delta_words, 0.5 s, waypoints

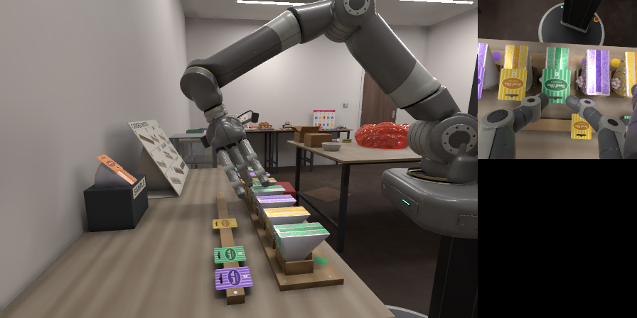R 17 173 634, 41 91 5, 13 0 -99, 25, tips 0 -25 176, 30 115 165, 0 23 178, -30 115 164. Base. Camera 1071, 0 19 98, 100 1 0

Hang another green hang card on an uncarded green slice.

R left 1 down 13 away 1 tipaway 0 close 15t500502499i500501499m500497499r500500500 B500500500
